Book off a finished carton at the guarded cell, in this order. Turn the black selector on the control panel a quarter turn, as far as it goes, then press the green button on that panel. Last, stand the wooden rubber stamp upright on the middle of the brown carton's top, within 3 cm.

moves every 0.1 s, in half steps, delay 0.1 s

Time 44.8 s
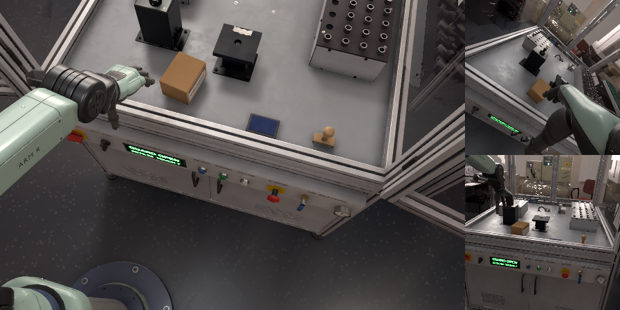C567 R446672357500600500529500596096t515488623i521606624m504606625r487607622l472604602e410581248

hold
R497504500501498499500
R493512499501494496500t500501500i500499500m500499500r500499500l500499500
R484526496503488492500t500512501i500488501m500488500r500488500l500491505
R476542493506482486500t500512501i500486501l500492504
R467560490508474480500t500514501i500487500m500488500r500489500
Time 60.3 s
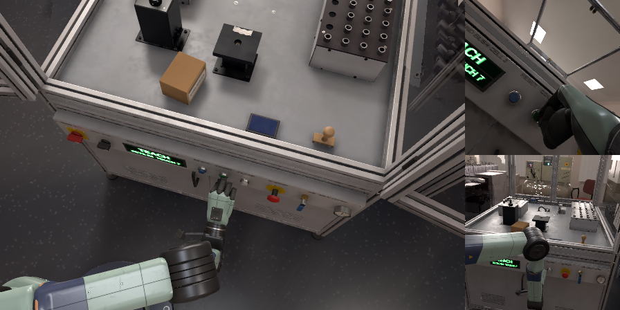C567 R500765343525537590500407538000t521544580i518543623m506543575r490540566l478539560e484679268

hold
hold
R500502500i499508503
R499500490
R501492473497504500500i498509503
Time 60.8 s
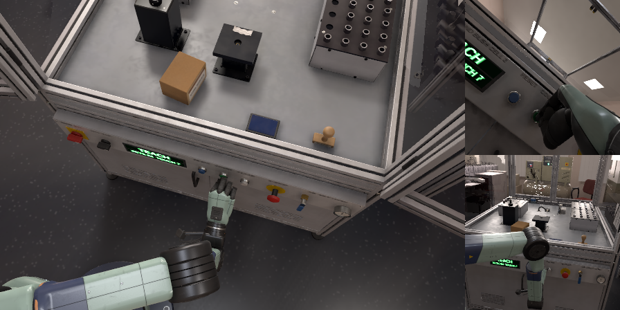C567 R500764344525537590500408538000t521544580i518542623m506543575r490540566l478539560e484678268

R508476455494510500500i498510503
R525454443489518500500i498509503
R542434438484526501500i499503501
R561414439482534501500i500498500
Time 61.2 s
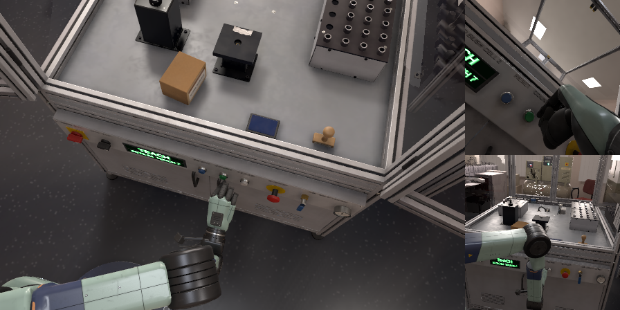C567 R503761337530540587503409541000t521544580i516552626m506543575r490540566l478539560e485674265

R573398446477540503500i501496499
R581388456475542506500
R583382467473542507500i500499500
R585380480472542511500e443338483
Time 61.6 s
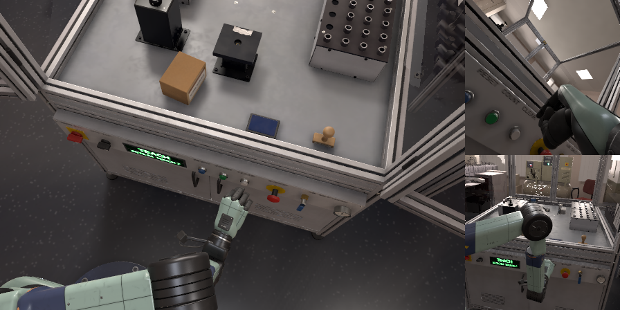C567 R515746329546551573514415550000t521544580i517549625m506543575r490540566l478539560e483653259

R586380493472542514500i500499500
R585382508472540517500
R583384524470538521500
R585390539472536525500
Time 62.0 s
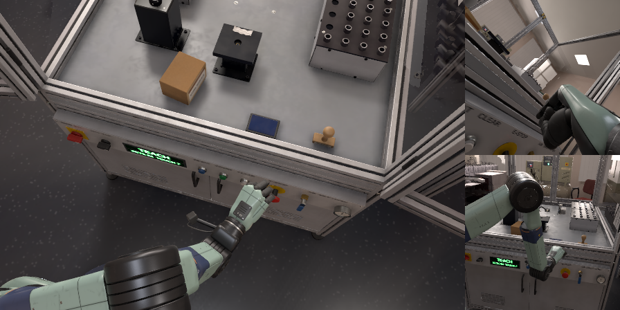C567 R529728327555564553532425558000t521544580i517547624m506543575r490540566l478539560e474629258

R585396554475536528500
R586408564476534533500
R585418573477534534500
R588430579480534537500
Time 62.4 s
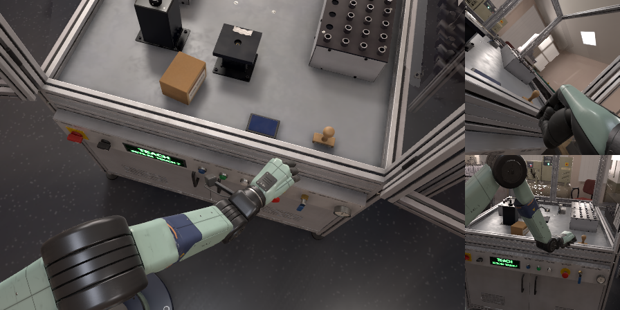C567 R544712335551580531556442559000t521544580i517547624m506543575r490540566l478539560e459610265

R588440585483532537500
R589450586487532538500
R588460588489530540500
R585466588490528538500
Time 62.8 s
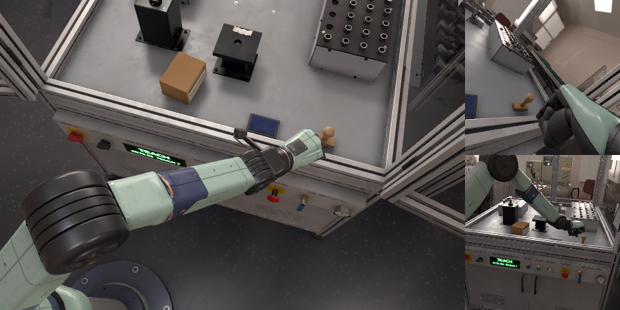C567 R556705345539590517574458552000t521544580i517547624m506543575r490540566l478539560e454610276

R581472586493526535500
R571478576493522530500
R558486564494520525500
R541494547496514518500
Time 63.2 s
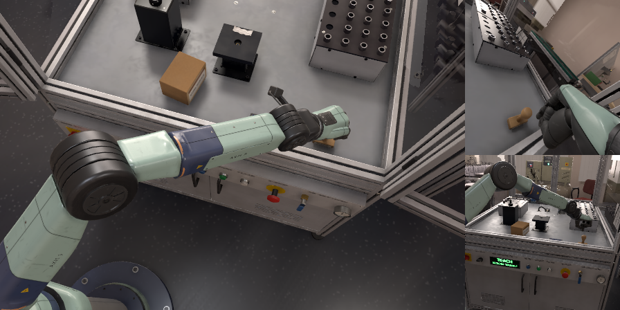C567 R568701357522597509587476543000t521544580i517547624m506543575r490540566l478539560e453623296

R528498531497510511500
R517500517497506506500
hold
hold
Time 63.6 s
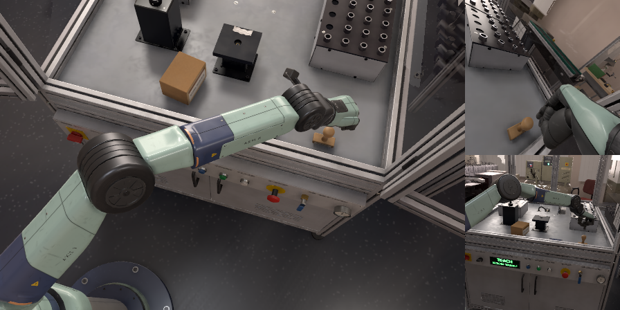C567 R572700362516599506591483538000t521544580i517547624m506543575r490540566l478539560e457635302

hold
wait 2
Rt500500502i499504501
Rt499498517i498518504m499501511
Rt497482538i500537505m499512532
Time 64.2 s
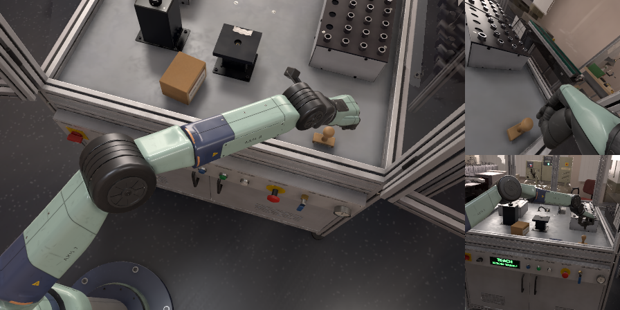C567 R573701362516599506591483538000t521544582i517548625m506543575r490540566l478539560e457636302

Rt495454540i504549501m499542546l501500500
Rt496450524i505537498m501554537
Ri503522496m501546516
Rt499483498i504512497m501526502
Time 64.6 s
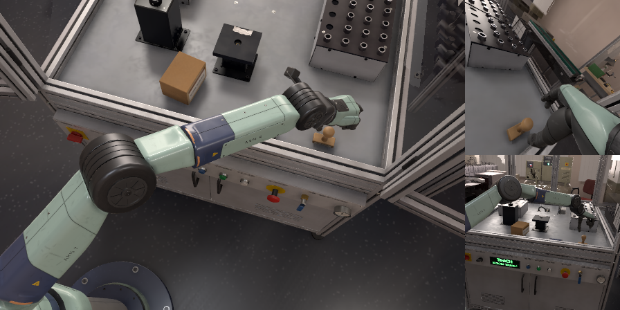C567 R573701362516599506591483538088t516494625i521599626m506595626r490540566l478539560e457636302

hold
hold
hold
hold
hold
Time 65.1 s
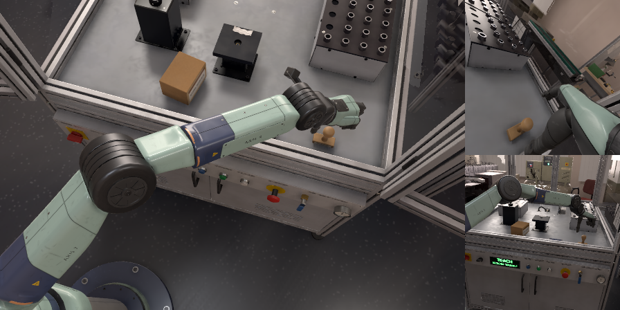C567 R573701362516599506591483538096t515488623i524605625m506606626r490540566l478539560e457636302

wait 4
Rt500502501i500498501m500499500
R500506500t500518502i500488501m500488500
R500516500
R501532499i500490499m500489499
R503546500t500510500i500491500m500489500
R503556500t500511500i500489500m500488500
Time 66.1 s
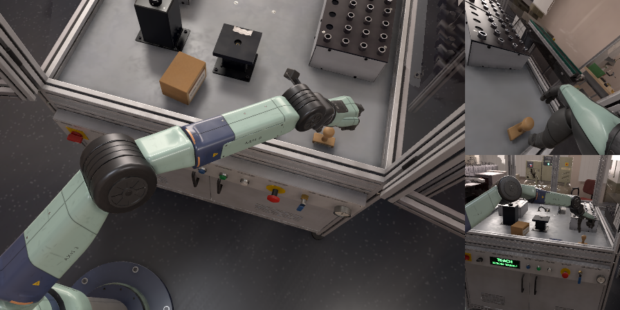C567 R573702362516599506591483538073t515505625i523592626m506594625r490540566l478539560e457637302

R503558500t500506500i500488500m500488500
R501554499t500503500i500497500m500495500
R501542499t500502500i500496500m500495500
R500530500
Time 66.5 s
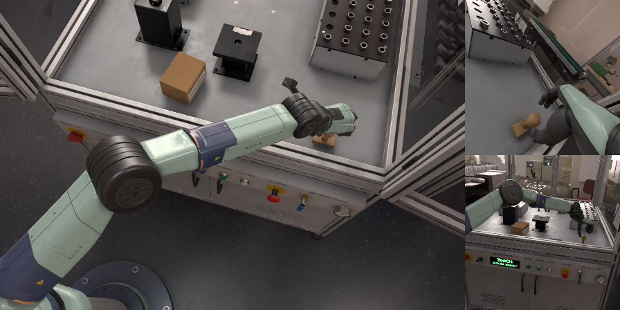C567 R573711362516599506591483538051t515514625i523579626m506580625r490540566l478539560e459641303

R500520500i500498500m500498500
R500512500t501511498i500494499m500494499r500500498l501500498
Rt500501500i500499500m500499500r500499500l501500500
Ri500501500r500500501
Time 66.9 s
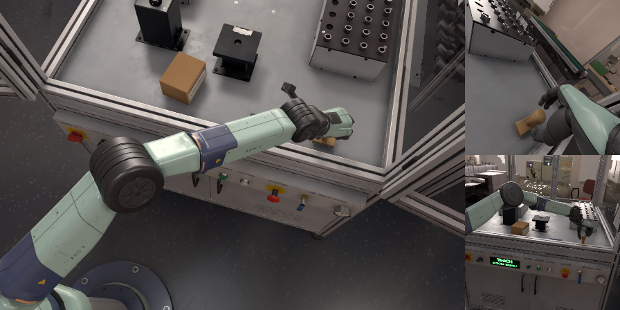C567 R573715362516599506591483538044t515518624i523576625m506577625r490540566l479539559e459642303

Rr500500501l500500501
Rt500498500
hold
Rt500506500i500495500m500495500
Rt500506500
Rt500506500i500495500m500495500
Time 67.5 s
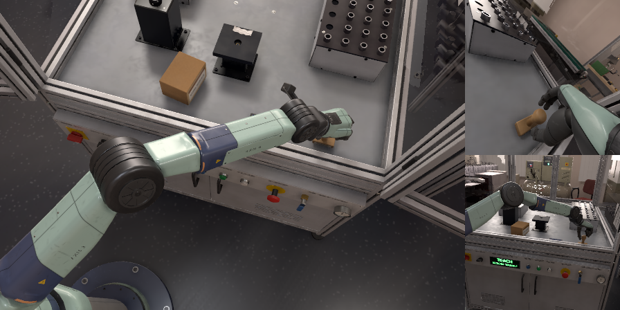C567 R573715362516599506591483538043t515517625i524576625m506576625r490540566l479539560e459642303

Rt500505500i500495500m500495500
Rt500505500i500495500m500495500
Rt500505500i500495500m500495500
Rt500505500i500495500m500495500
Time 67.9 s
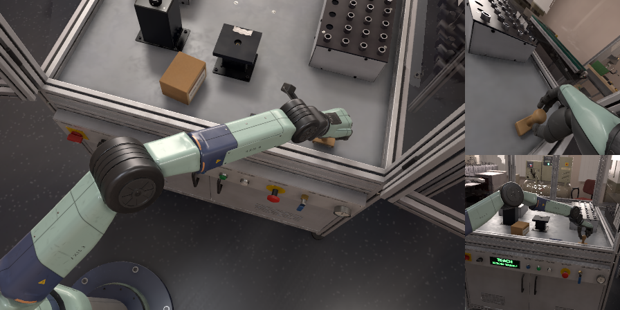C567 R573715362516599506591483538029t515525625i524569626m506568625r490540566l479539560e459642303

Rt500500499i500499500m500495500
Rt500506498i500497499m500498499
Rt501515496i499494498m500495497r500500497l500500498
R500498500t501518495i499493498m500495497l501500497
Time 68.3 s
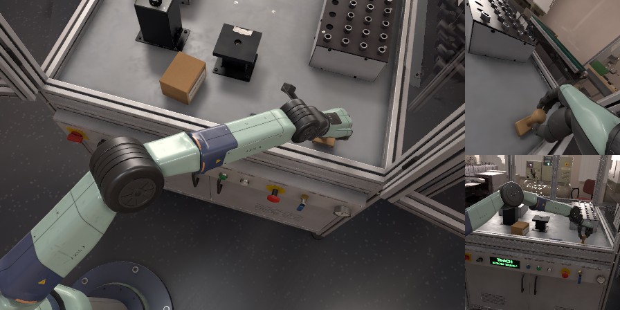C567 R573715362516599506591483538026t515525624i524567626m506565626r490540566l479539560e459642303

R500494500r500500497
R499484501t501515496i499492498m500494498r500500497l501501497
R492468506m500493498r500500497
R479448510t502515496m500492497r500500497l500500498
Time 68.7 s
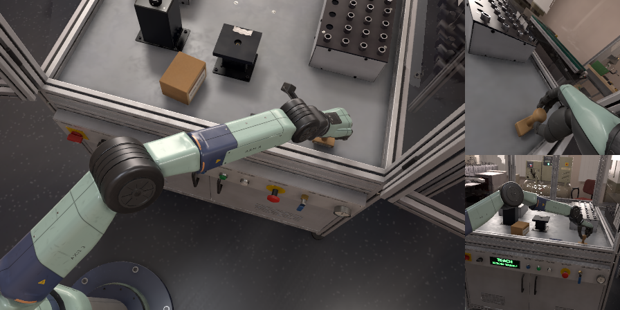C567 R573715362516599506591483538023t515528624i524567625m506566625r490540562l479539556e459642303

R460428520i499491498r500500497l500500498
R442412527t502516496l500500498
R422408538r500501497l500501498
R407412543t502517495l500501498
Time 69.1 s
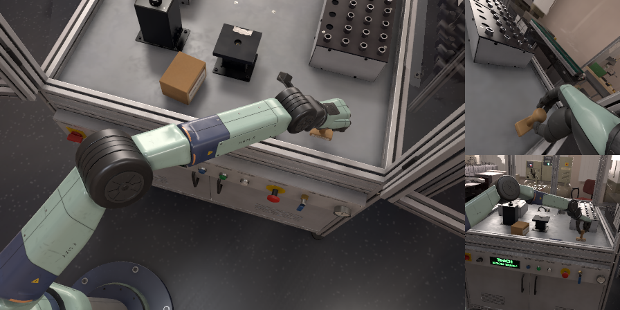C567 R567703365516599506591483538023t515528624i524567626m506565625r490540559l479540553e451632305

R391430550i498490497m500492497
R381448554t502518495r500501499l500501499
R373472560t502519495i498489497m500491497
R367486562t502520494m500490496r499502499
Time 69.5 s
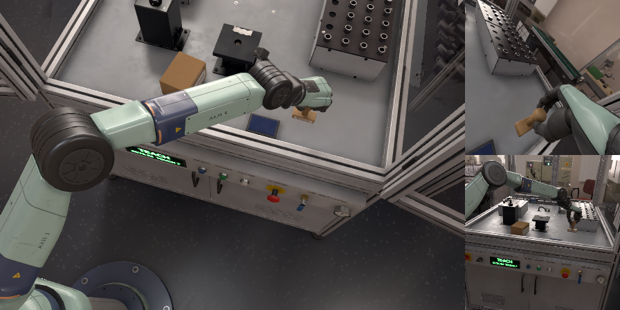C567 R553693371516598506591483538023t515528624i524567626m506565625r490541557l478541552e441623308

R363496564
R360498564
R361500565
R361502565
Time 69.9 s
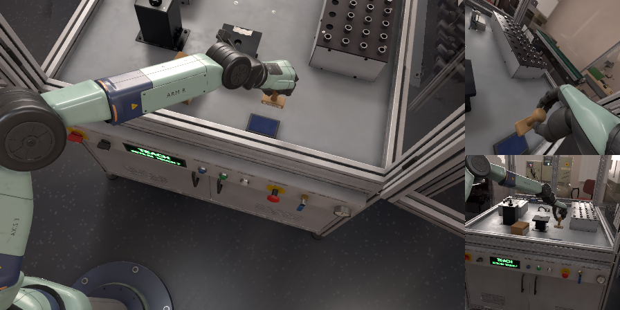C567 R532691381516598506591483538023t515528624i524567626m506565625r490543556l478541551e424617313

R361502565
R360500564
R360500564
R360500564
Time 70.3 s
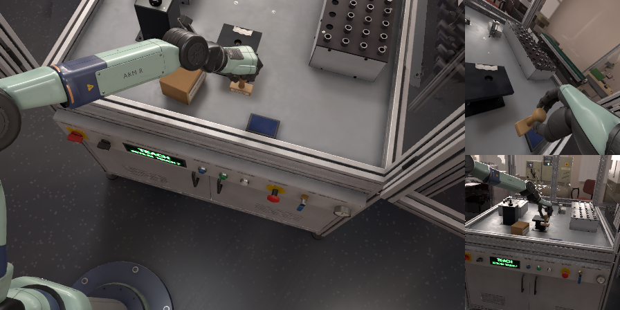C567 R510692391516599506591483538023t515528624i524567626m506565625r490543556l478541551e407616317

R361502565
R363502564
R371500561
R386500552
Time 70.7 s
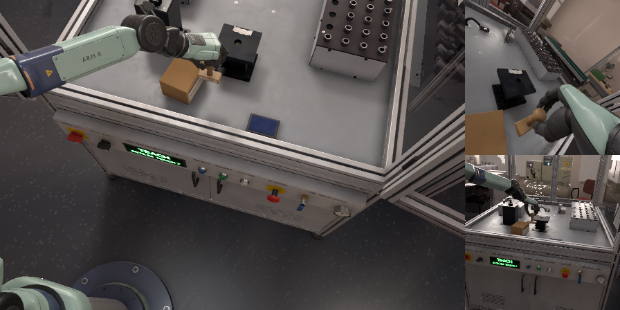C567 R489692401516599506591483538023t515528624i524567626m506565625r490543556l478541551e392617320

R414500541e442518507
R438502528
R465500516
hold
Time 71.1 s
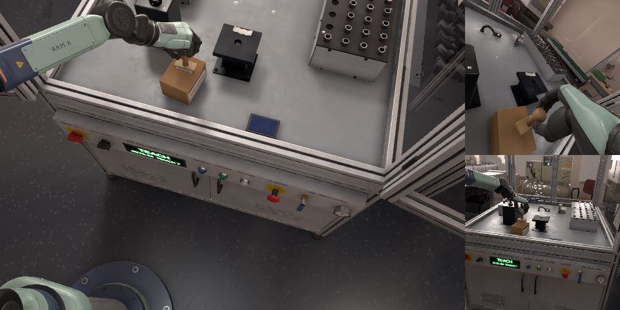C567 R473692408516599506591483538023t515528624i524567626m506565625r490543556l478541551e382620321

R493500504
hold
hold
hold
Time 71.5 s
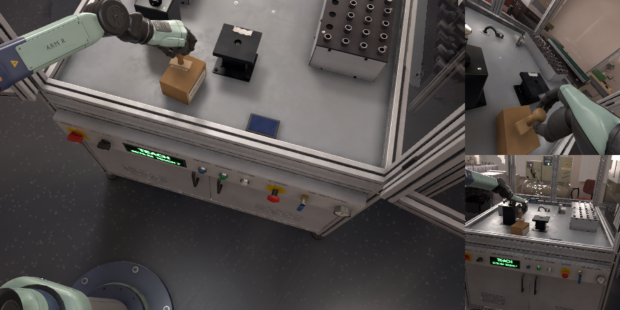C567 R471692409516599506591483538023t515528624i524567626m506565625r490543556l478541551e380620321

R500504500
R500510500
R500520500
R500528500
R500530500
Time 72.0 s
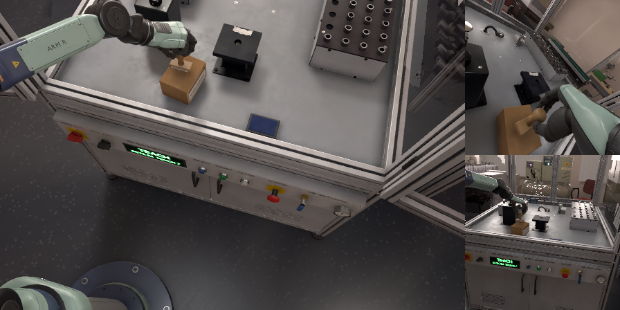C567 R471694409516599506591483538023t515528624i524567626m506565625r490543556l478541551e380621322

R500526500
R500520500
hold
R500508500
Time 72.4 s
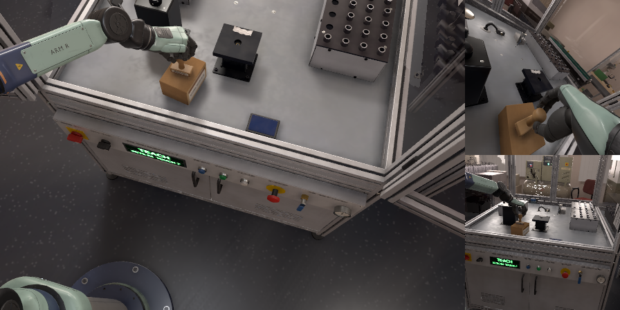C567 R471698409516599506591483538023t515528624i524567626m506565625r490543556l478541551e380623323

hold
hold
hold
Rt501510497i499494498m500495498
Rt499500500i500499500m500499500
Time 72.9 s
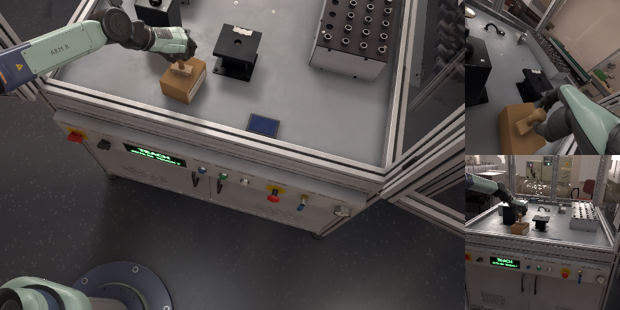C567 R471698409516599506591483538023t516528624i524567625m506565625r490543556l478541551e380623323

Rt500498500i500502500m500502500
Rt500497500i500505500m500505500
Rt500493500i500508500m500509500r500499502l500499502
Rr501497503l500499504
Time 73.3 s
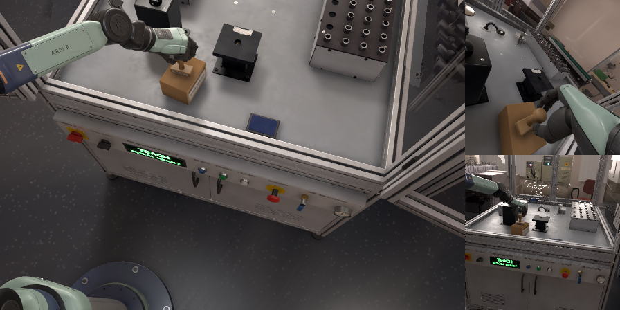C567 R471699409516599506591483538030t515524624i524570625m506569625r490543556l478541551e380623323

Rt500496500i500503500r500498506l500499503
Rt500499500r500499504l501499505
R500496500
R500488500r500500502l501499504
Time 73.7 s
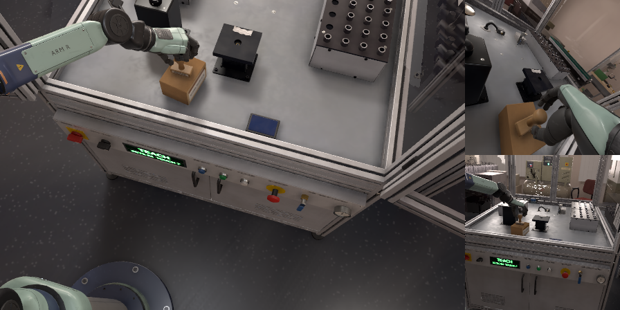C567 R471699409516599506591483538041t515519624i524575625m506575625r490540562l478540557e380623323

R500474500t500490500i500510500m500510500r500500502l500500502
R500456497r500500502
R497436489r500500502
R493416476r500500502
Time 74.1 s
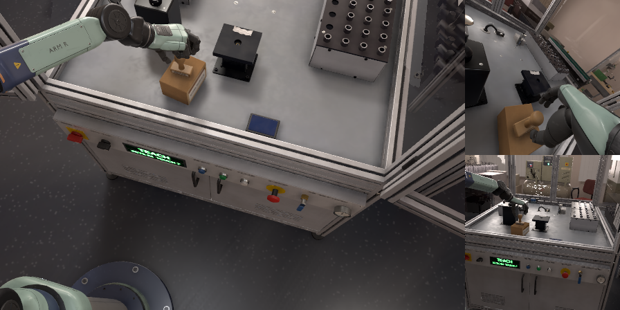C567 R471694409516599506591483538058t515511624i524583626m506583625r490540564l478539559e380622322

R487406462
R484406451
R486418449
R487438456
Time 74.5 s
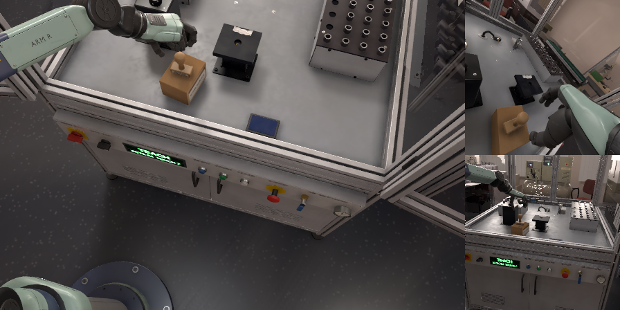C567 R469680403516599506591483538060t515509624i524584625m506585625r490540566l478539559e378613316

R491458469
hold
hold
hold
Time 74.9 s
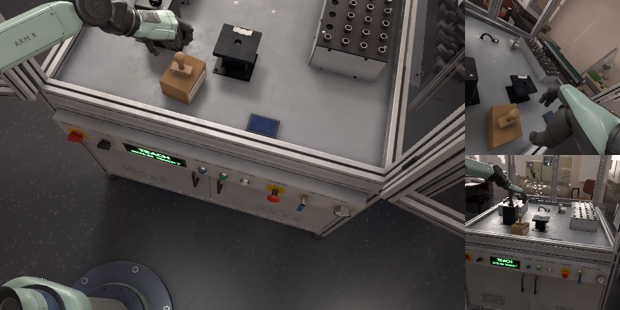C567 R468674399516599506591483538060t515509624i524584625m506585625r490540566l478539559e376607310

hold
hold
hold
hold
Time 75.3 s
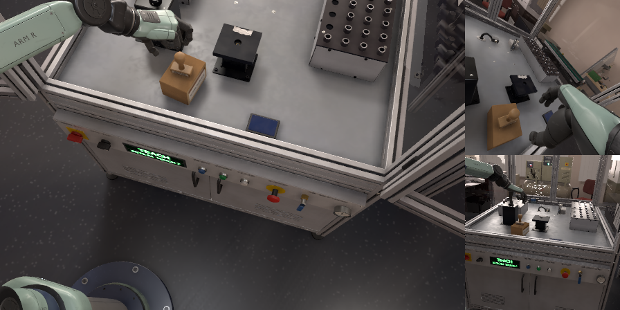C567 R468673399516599506591483538060t515509624i524584625m506585625r490540566l478539559e376607309

hold
hold
hold
hold
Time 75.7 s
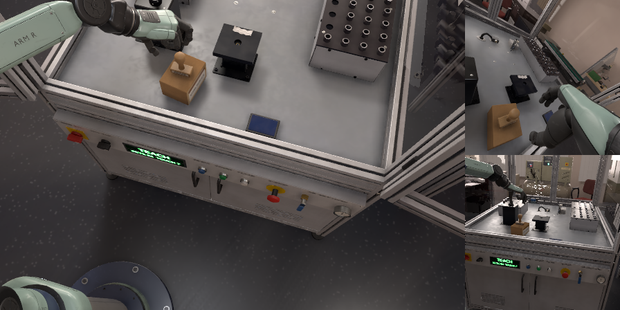C567 R468673399516599506591483538060t515509624i524584625m506585625r490540566l478539559e376607309

done
